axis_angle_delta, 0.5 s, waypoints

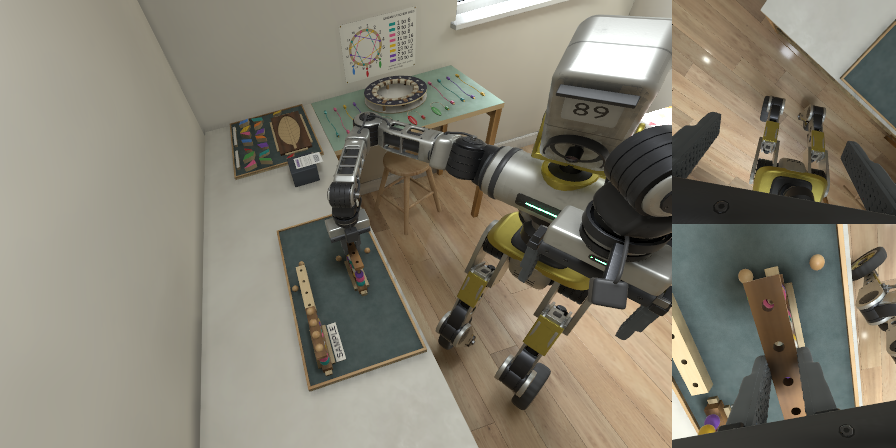R 358 -363 144, 0 0 -100, -89 45 0, 25. L 382 130 467, 0 0 -100, 0 -100 0, 110. Base. Camera 719 132 891, -38 -58 -72, -73 66 -15

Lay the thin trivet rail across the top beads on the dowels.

right position: 0.0 0.2 -0.5; rotation: 0.97 0.22 0.07 0.2; gripper: 1.5
left position: 0.0 0.0 0.0
base: 0.0 0.0 0.0
